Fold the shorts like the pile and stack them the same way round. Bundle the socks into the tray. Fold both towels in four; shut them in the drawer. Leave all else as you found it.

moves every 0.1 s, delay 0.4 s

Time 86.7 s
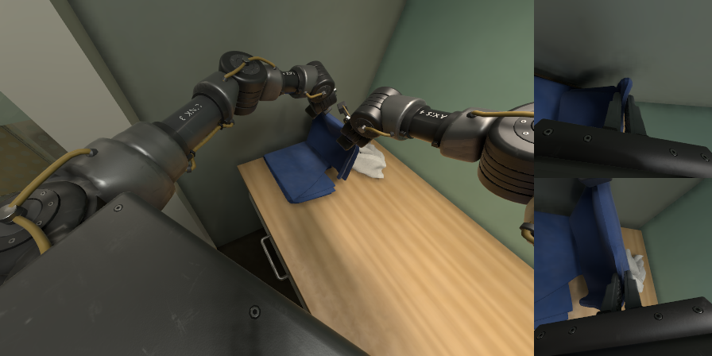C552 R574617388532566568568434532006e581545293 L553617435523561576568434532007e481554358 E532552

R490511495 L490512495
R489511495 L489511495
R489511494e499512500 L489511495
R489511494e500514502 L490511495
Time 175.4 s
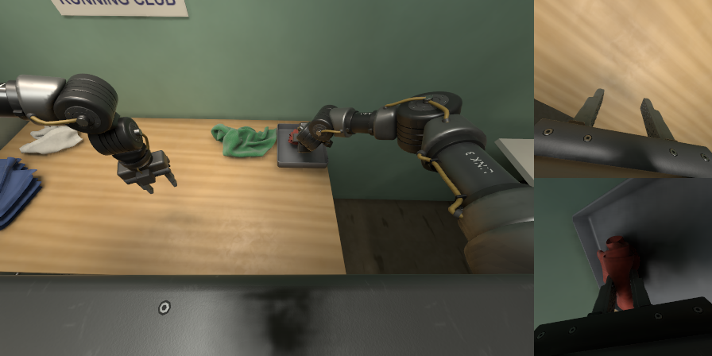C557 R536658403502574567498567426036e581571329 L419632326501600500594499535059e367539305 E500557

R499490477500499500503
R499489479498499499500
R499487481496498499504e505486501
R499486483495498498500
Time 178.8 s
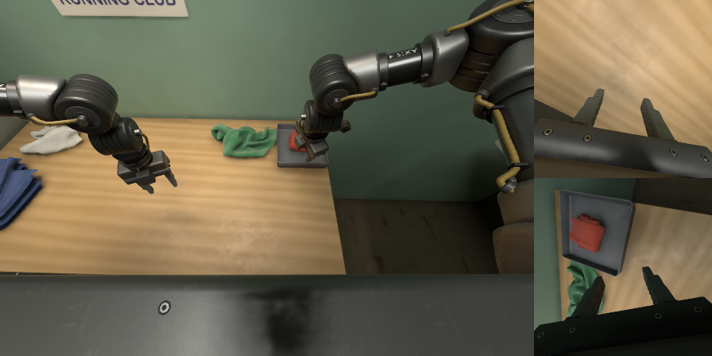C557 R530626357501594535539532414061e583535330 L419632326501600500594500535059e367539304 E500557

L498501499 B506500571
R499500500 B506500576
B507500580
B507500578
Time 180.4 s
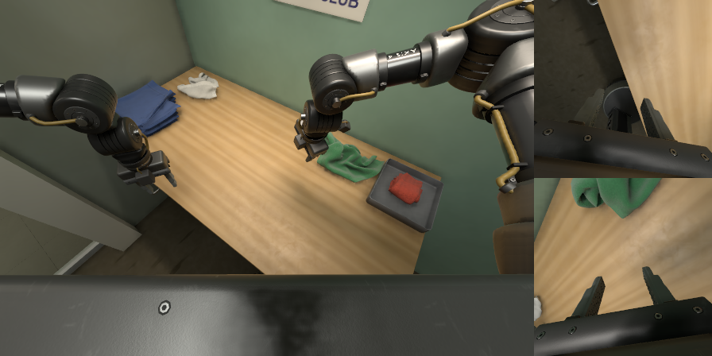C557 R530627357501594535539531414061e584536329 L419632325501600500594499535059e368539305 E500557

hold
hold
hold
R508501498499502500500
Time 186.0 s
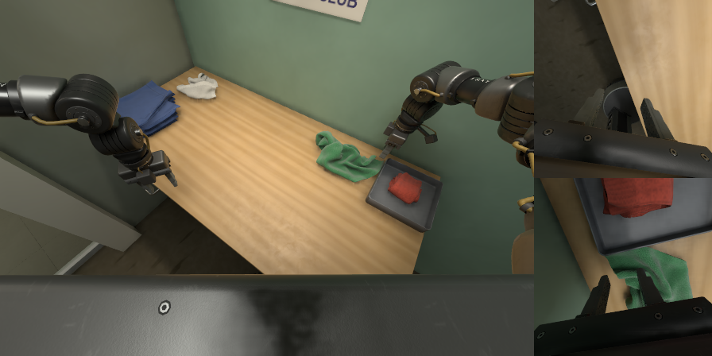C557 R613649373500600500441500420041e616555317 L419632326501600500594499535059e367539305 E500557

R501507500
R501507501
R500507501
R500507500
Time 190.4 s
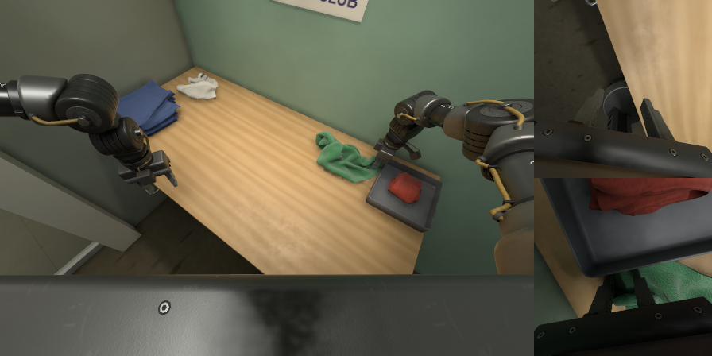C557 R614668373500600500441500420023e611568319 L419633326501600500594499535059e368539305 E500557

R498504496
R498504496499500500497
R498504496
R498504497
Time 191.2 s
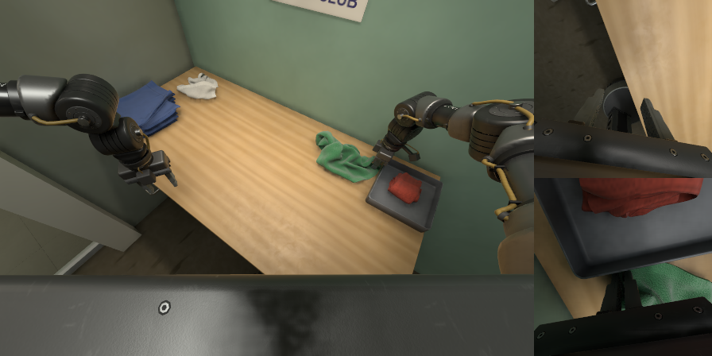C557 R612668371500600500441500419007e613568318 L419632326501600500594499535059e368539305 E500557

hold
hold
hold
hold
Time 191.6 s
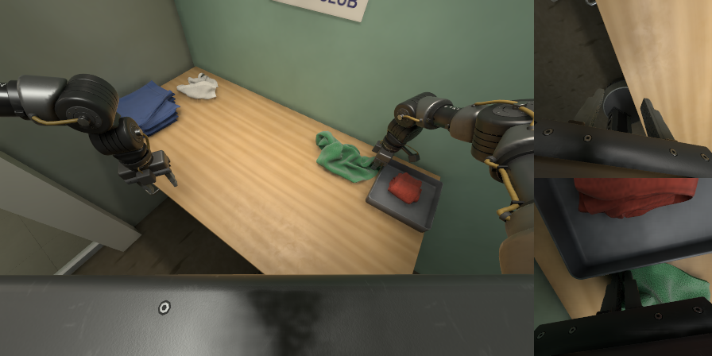C557 R611668370500600500441500419007e614567317 L419632326501600500594499535059e368539305 E500557

hold
R499500498
R498495498
R496488500
R495482501
R494479501
R492479500500498501500
R491480501500497501500
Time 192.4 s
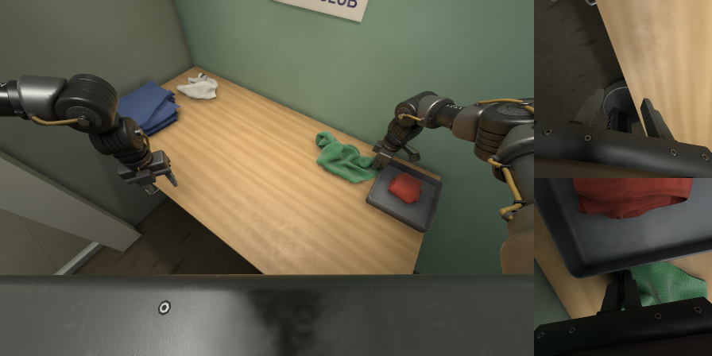C557 R610666369500600500441500419006e614566317 L419632326501600500594499535059e367539305 E500557

R490481501500497500500
R489481502500498500500
R487482502500497500500
R487482503500497500500
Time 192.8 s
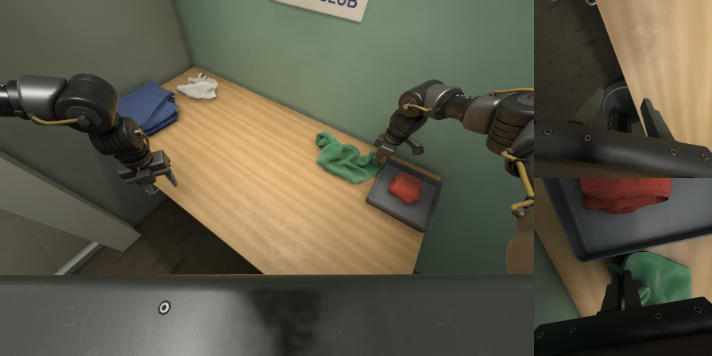C557 R608657370500600500443500418006e617560316 L419632326501600500594499535059e367539305 E500557

R486483503500497500495
R488486502
R491491502500498500500
R495496501
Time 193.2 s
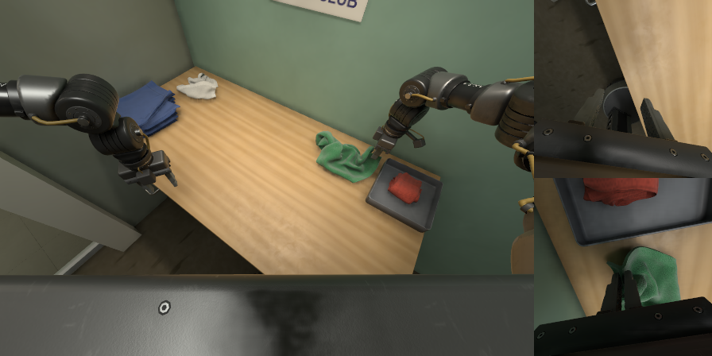C557 R603649371500600500446500416006e616555317 L419632326501600500594499535059e367539305 E500557

hold
hold
hold
hold
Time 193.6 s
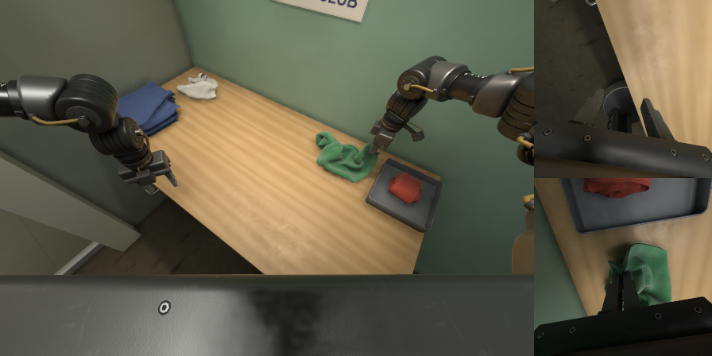C557 R599645372500600500448500415004e615553318 L419632326501600500594499535059e367539305 E500557

hold
R497495501500499501500
R492488503
R487478504501498502500
R483473504501497502500
R482469505501497503500e497479501
R481470504501497503500e494476502
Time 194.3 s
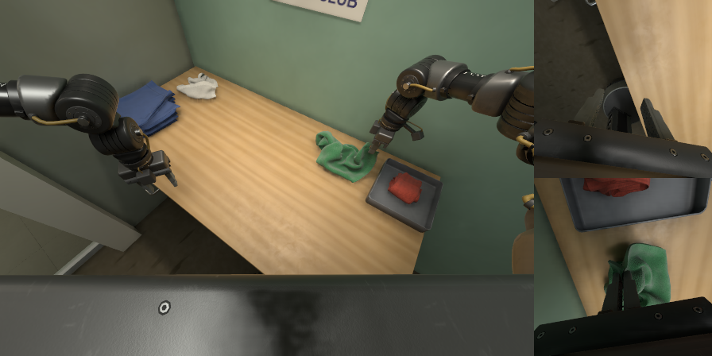C557 R598643372499600500448500414004e615551318 L419632326501600500594499535059e367539305 E500557

R482470504501497503500e496476500
R481471503501497503500e495478500
R481471502501497503500e495477499
R481471502502497503500e496477498
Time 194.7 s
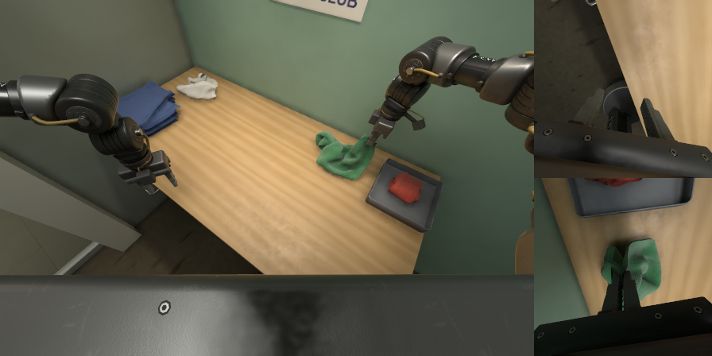C557 R591632374496600502451500413004e613544318 L419632326501600500594499535059e367539305 E500557

R481470502502497503500e496476497
R481471500501497503500
R481471500501496503500
R480471500501496504500
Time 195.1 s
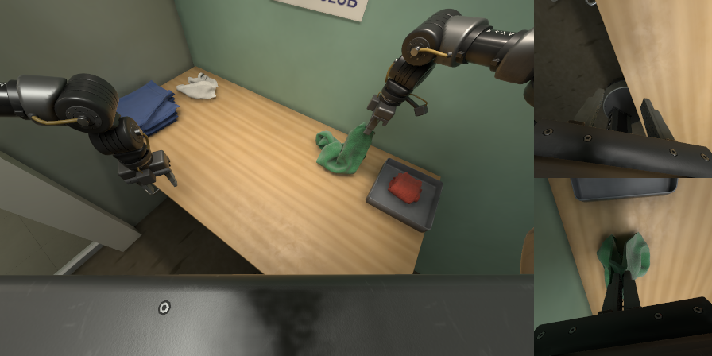C557 R584620375492600504455500411004e612534318 L419632326501600500594499535059e367539305 E500557

R480472499501496504500e496479495
R480472498502495505500e496478495
R480471497502495505500
R479472496501495505500
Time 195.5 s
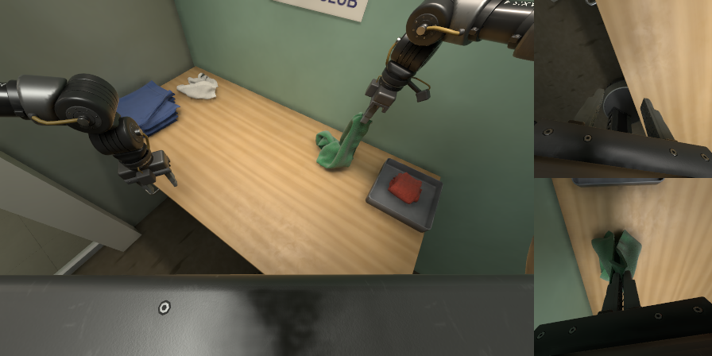C557 R576608376488599505459500409004e610527317 L419632326501600500594499535059e367539305 E500557

R479472495501495505500
R479473494501495505500
R479472493501495505500
R478472493501494505500
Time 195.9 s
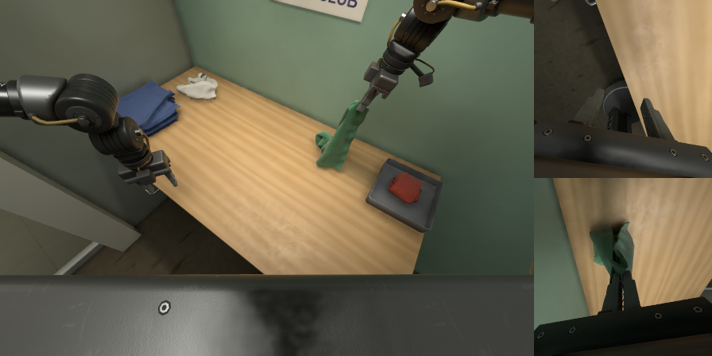C557 R568596375481598507464500407004e609519315 L419632326501600500594499535059e368539305 E500557

R477472492502494505500
R477473492502495505500
R478474492501495505500
R478474492501495505500
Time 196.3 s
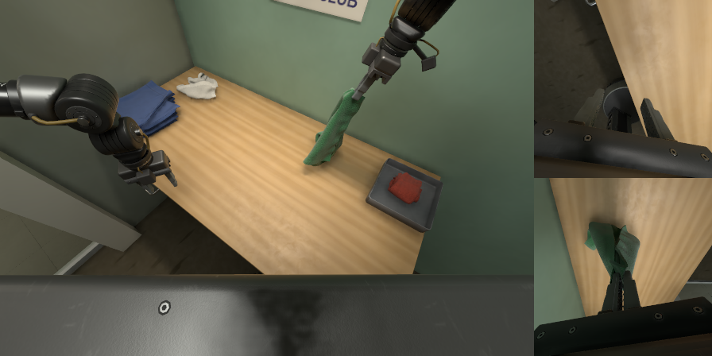C557 R559584373474596507471499404004e608514313 L419632326501600500594499535059e367539305 E500557

R477474492501495505500e495487495
R477475492501495505500
R476475491501495506500
R476476491501495506500
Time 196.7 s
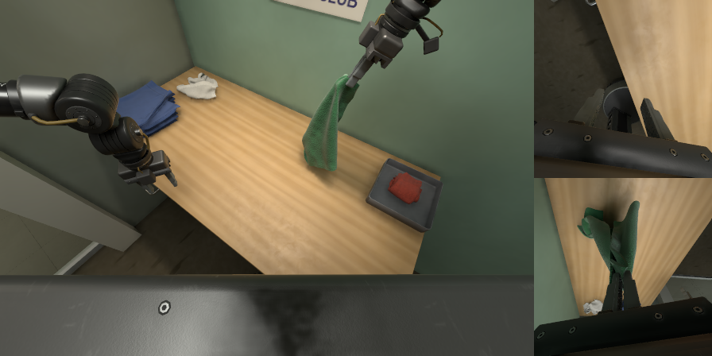C557 R550573370467594507478499403004e606510312 L419632326501600500594499535059e367539305 E500557

R476476490501495506500
R477477491500495506500
R476476490500495506500
R475477489500496506500
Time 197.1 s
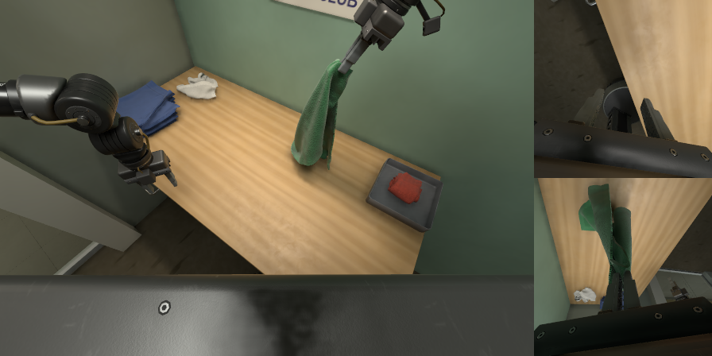C557 R541562366460591506484499401004e604506311 L419632326501600500594499535059e368539305 E500557

R474478488501496506500
R475478489501495506500
R475478489501495506500
R476479488500495505500
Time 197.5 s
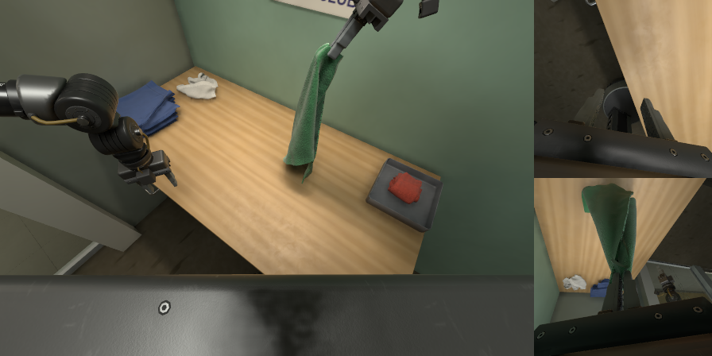C557 R531552362453588504490499400004e601503310 L419632326501600500594499535059e367539305 E500557

R479483490500496504500
R484488492500497504500
R492494496
R498498498
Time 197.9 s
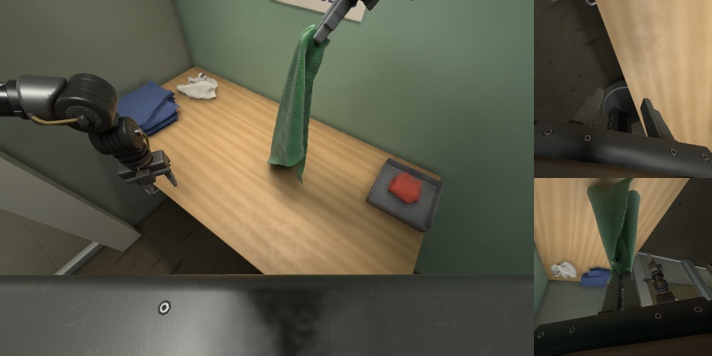C557 R520543358446584502496500400004e599501310 L419632326501600500594499535059e367539305 E500557

hold
hold
R500501500
hold
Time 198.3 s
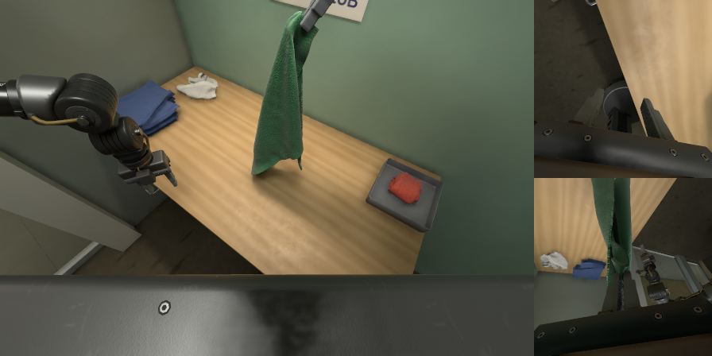C557 R515539355443582500500500400004e598501311 L419632326501600500594499535059e368539305 E500557

hold
hold
hold
hold
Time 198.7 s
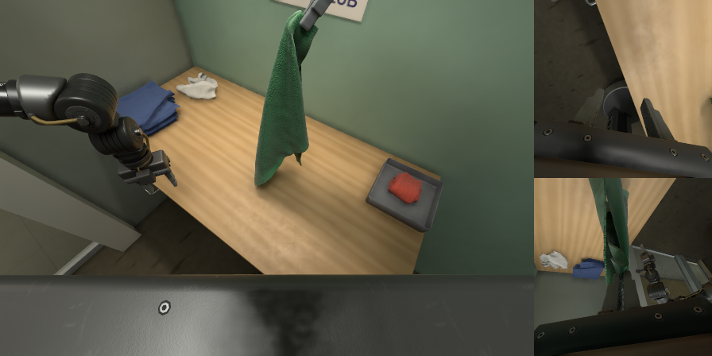C557 R515539355443582500500500400004e597501311 L419632326501600500594499535059e367539305 E500557

hold
hold
hold
hold
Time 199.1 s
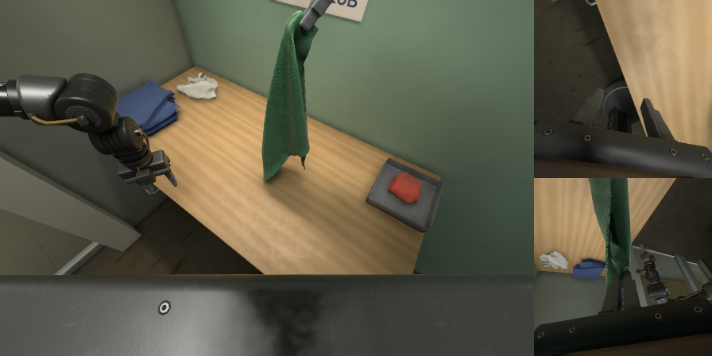C557 R515539355443582500500500400004e597501310 L419632326501600500594499535059e367539305 E500557

hold
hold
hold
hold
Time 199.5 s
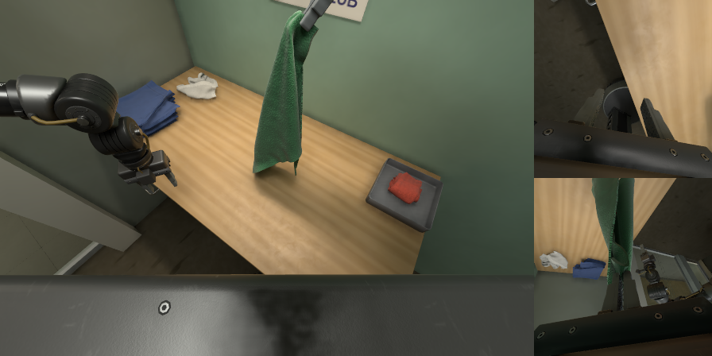C557 R515539355443582500500500400004e597501311 L419632326501600500594499535059e367539305 E500557

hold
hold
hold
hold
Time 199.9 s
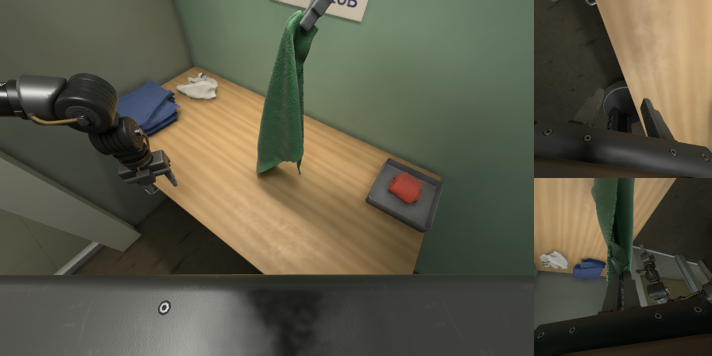C557 R515539355443582500500500400004e597501311 L419632326501600500594499535059e367539305 E500557

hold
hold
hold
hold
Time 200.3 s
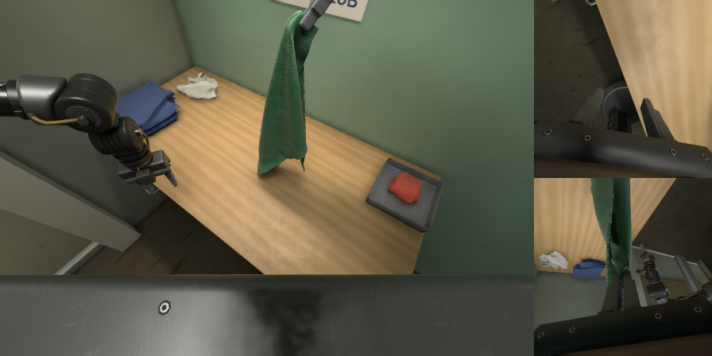C557 R515539355443582500500500400004e597501311 L419632326501600500594499535059e367539305 E500557

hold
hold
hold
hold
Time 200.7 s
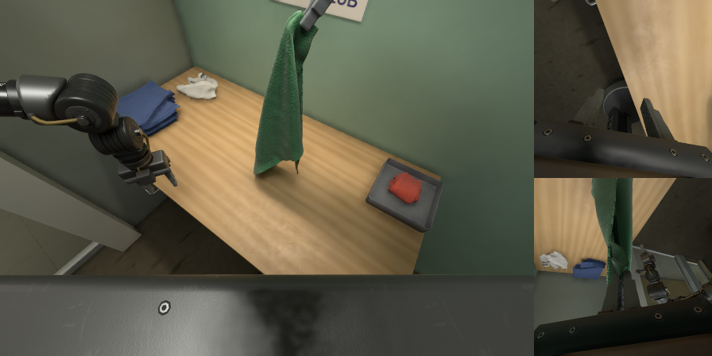C557 R515539355443582500500500400004e597501311 L419632326501600500594499535059e367539305 E500557

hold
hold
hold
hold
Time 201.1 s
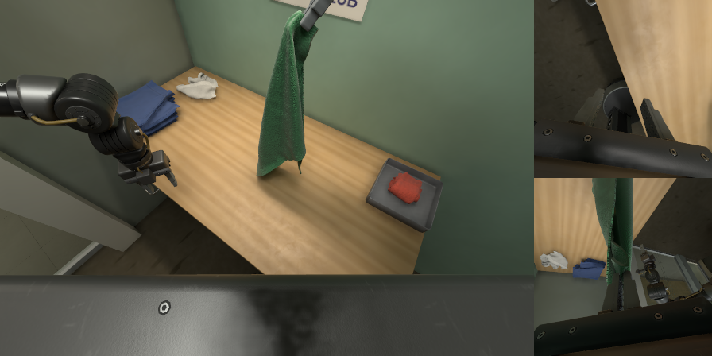C557 R515539355443582500500500400004e597501311 L419632326501600500594499535059e367539305 E500557

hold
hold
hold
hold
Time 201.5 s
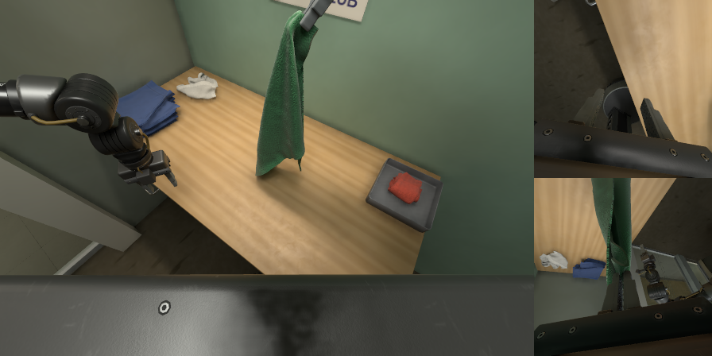C557 R515539355443582500500500400004e597501310 L419632326501600500594499535059e367539305 E500557

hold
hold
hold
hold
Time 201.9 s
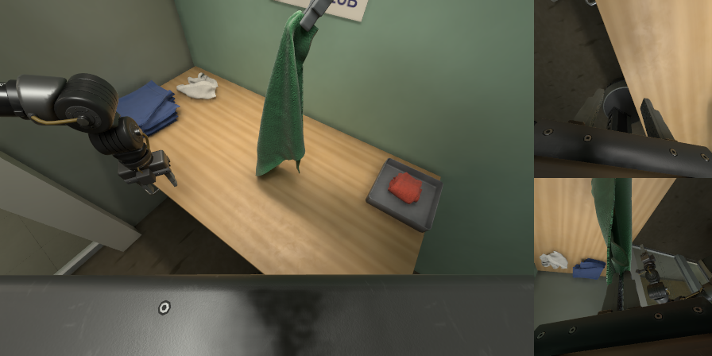C557 R515539355443582500500500400004e597501311 L419632326501600500594499535059e367539305 E500557

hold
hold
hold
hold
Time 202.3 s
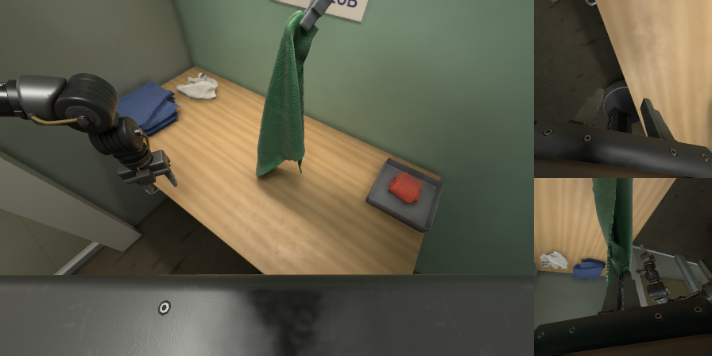C557 R515539355443582500500500400004e597501311 L419632326501600500594499535059e367539305 E500557

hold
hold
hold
R500497500e501493498 L500497500e500496500
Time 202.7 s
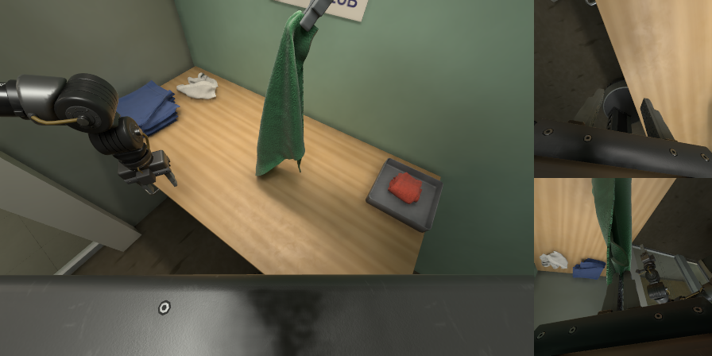C557 R515539355443582500500500400004e597501310 L419632326501600500594499535059e367539305 E500557

R500490500e501486498 L500490500e500489500
R500481499e501480499 L500482500e500481500
R500476498e500477499 L500476499e500476500
R500472499e498474498 L500472499e500474499
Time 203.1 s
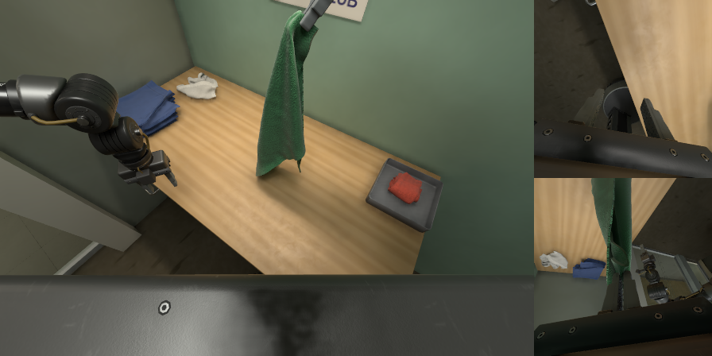C557 R515539355443582500500500400004e597500310 L419632326501600500594499535059e367538305 E500557

R500475500e499475499 L500475499e500476499
R500478500e500477500 L500478500e500477500
R500479500e501478500 L500479500e500477500
R500479500e500478500 L500479500e500478500
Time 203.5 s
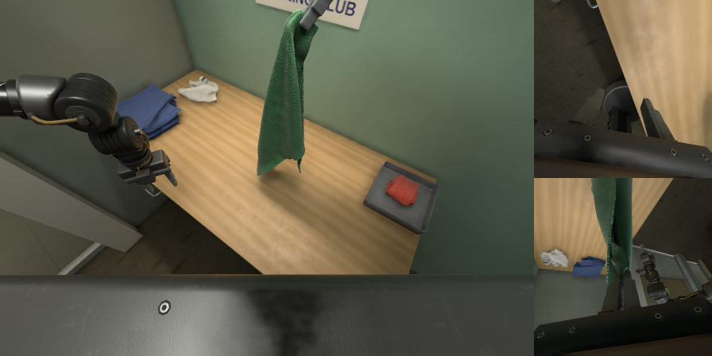C557 R515538355442582500500500400004e597498310 L419631326501600500594499535059e367537305 E500557

R500478500e500478500 L500479500e500478500
R500478499e501478500 L500479500e500478500
R500483499e503481501 L500484500e501481501
R500492499e503489502 L500492499e501489501
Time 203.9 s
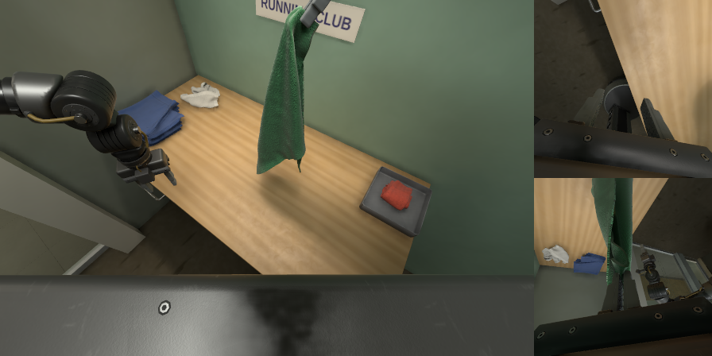C557 R515537355443582500500500400004e597498309 L419631326501600500594499535059e367537305 E500557

hold
hold
hold
hold
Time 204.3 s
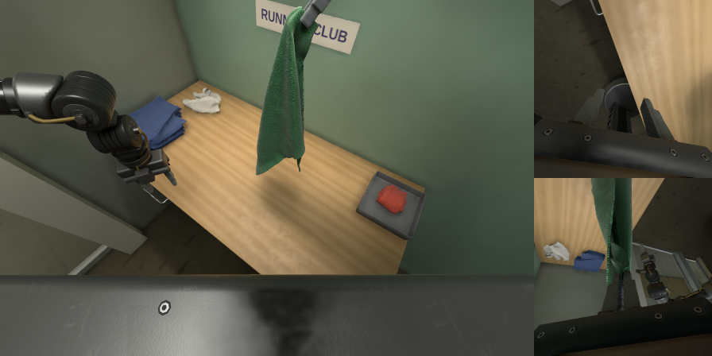C557 R515538355443582500500500400004e598499310 L419632326501600500594499535059e368538305 E500557

hold
hold
hold
hold
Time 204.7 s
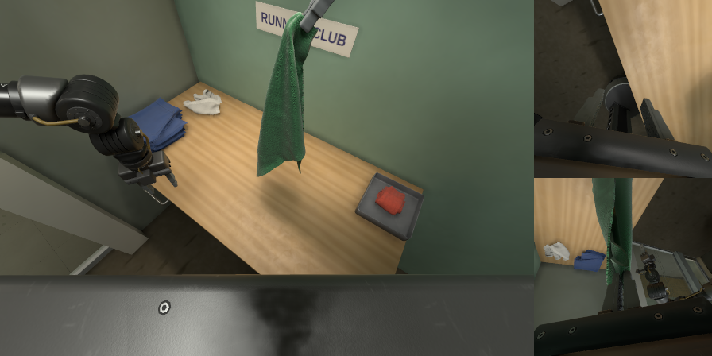C557 R515539355442582500500499400004e598500310 L419633326501600500594500535059e367539305 E500557

hold
hold
hold
hold
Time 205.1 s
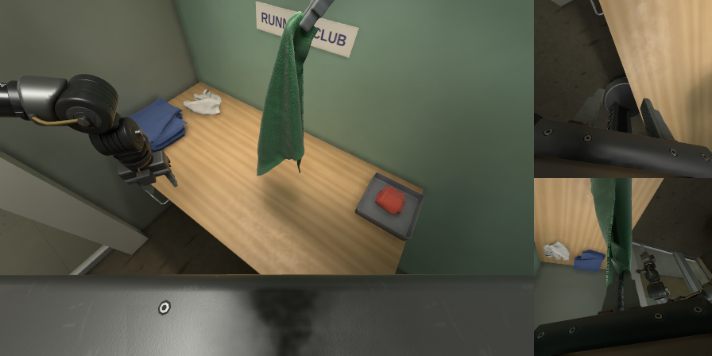C557 R515539355443582500500500400004e598500310 L419633326501600500594499535059e367539305 E500557

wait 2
R500500500502497500500 L499500503500499499500
R500499499504494500500 L498500506499497497500
R500499498506491499500 L497501509499495496500
R500499498507489499500 L497502511499493495500
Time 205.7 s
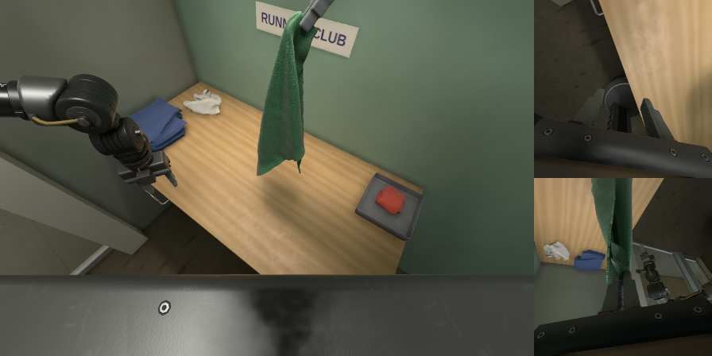C557 R515539355443582500500500400004e598500310 L419633326501600500594499535059e367539305 E500557

R499499498508487499500 L496502512498493494500
R499498498508487499500 L496501512498493494500
R500498498509487499500 L497501512499493494500
R501498499508488499500 L498502511499492494500
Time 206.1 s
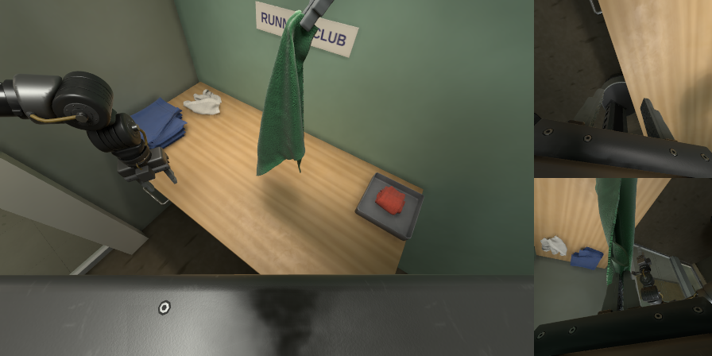C557 R515538355443582500511507401004e597499309 L418633329506600499591495541059e365540303 E500557

R501498498508487499500 L498502511499492494500
R500498498508487499500 L498502511499493494500
R500499498509487499500 L498502510499493494500
R500499498509487499500 L499502510498493494500
